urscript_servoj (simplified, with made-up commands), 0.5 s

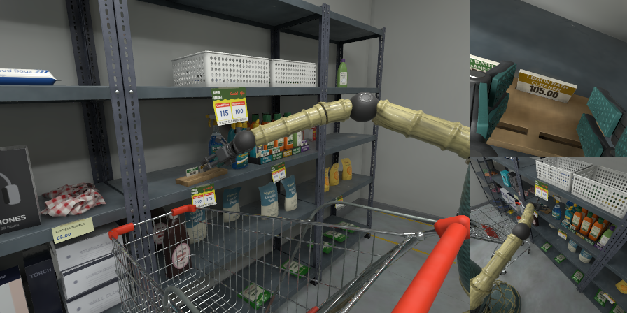R joints 114 -8 55 59 -111 -44 83, 1041 269 435, 86 12 -50, 14 -99 0, 74. Torso joints 518. Base. Camera 90 964 709, 73 -65 -21, -67 -74 -4
servoj([1.9954, -0.1457, 0.9545, 1.0364, -1.9431, -0.7616, 1.4409])
rq_move(88)
set_torso([0.518])
set_base([0.000, 0.000, 0.0000])

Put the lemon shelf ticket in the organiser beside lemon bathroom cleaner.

servoj([1.9653, -0.1694, 0.9528, 0.9551, -1.9102, -0.7430, 1.3814])
set_base([0.000, 0.000, 0.0001])
